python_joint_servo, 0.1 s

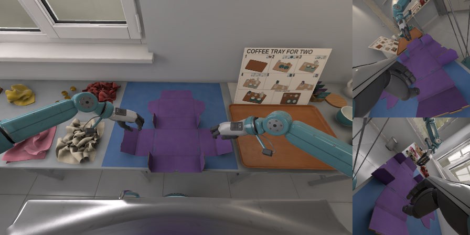R joints 24 56 -47 111 78 -43 -52, 384 -188 878, 18 9 -98, 19 97 13, 19, tips 16 30 124, 21 64 125, 4 64 125. L joints 49 52 -70 95 96 -47 -54, 423 185 878, -1 -8 -100, -20 98 -7, 18, tips 16 -31 124, 22 -64 125, 4 -64 125. Torso joints 383. Base. Head 0 56. Camera 115 0 1427, 56 0 -83, 0 -100 0
right.servo_j([0.417, 0.982, -0.824, 1.930, 1.369, -0.748, -0.906])
right.gripper.move(0.019)
right.move_thumb(0.016, 0.030, 0.124)
right.move_index(0.021, 0.064, 0.125)
right.move_middle(0.004, 0.064, 0.125)
left.servo_j([0.863, 0.909, -1.215, 1.653, 1.680, -0.824, -0.939])
left.gripper.move(0.018)
left.move_thumb(0.016, -0.031, 0.124)
left.move_index(0.022, -0.064, 0.125)
left.move_middle(0.004, -0.064, 0.125)
torso.move(0.383)
base.move(0.000, 0.000, 0.000)
head.move(0.000, 0.980)

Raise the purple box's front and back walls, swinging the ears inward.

right.servo_j([0.203, 1.026, -0.818, 2.150, 0.936, -0.563, -0.772])
right.move_thumb(0.016, 0.030, 0.125)
right.move_index(0.021, 0.063, 0.125)
left.servo_j([0.959, 0.757, -1.250, 1.461, 1.745, -0.937, -1.028])
left.gripper.move(0.020)
left.move_thumb(0.016, -0.029, 0.125)
